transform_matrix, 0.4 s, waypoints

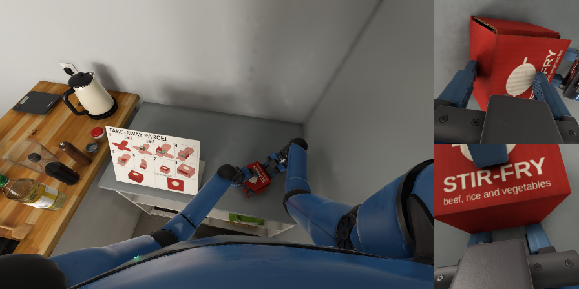R 436 -297 875, -18 55 -81, 95 30 0, 46. L 406 -201 914, 17 -52 -84, 25 -80 55, 83. Base. Camera 99 -10 1753, 53 -7 -85, -14 -99 0
right matrix: -0.247 0.953 -0.176 0.436 0.775 0.304 0.555 -0.297 0.582 0.001 -0.813 0.875; gripper: 0.046
left matrix: 0.953 0.253 0.168 0.406 0.304 -0.798 -0.520 -0.201 0.003 0.547 -0.837 0.914; gripper: 0.083
base: 0.000 0.000 0.000

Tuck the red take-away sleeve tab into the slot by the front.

right matrix: -0.284 0.953 -0.105 0.434 0.896 0.302 0.324 -0.294 0.341 -0.002 -0.940 0.876
left matrix: 0.953 0.251 0.169 0.405 0.303 -0.797 -0.523 -0.202 0.003 0.549 -0.836 0.913
